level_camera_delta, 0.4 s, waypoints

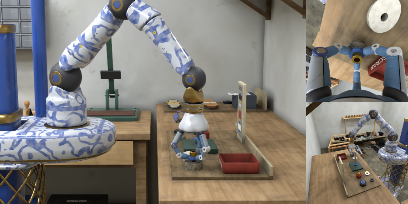R 125 413 1418, 1 100 0, 100 -1 5, 33, tips 0 -25 132, 21 12 131, -21 12 132. Base. Camera 457, 0 16 99, 100 0 0

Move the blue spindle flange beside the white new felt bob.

R500482539500500500485t500505498i493496497m507496496 B500500500
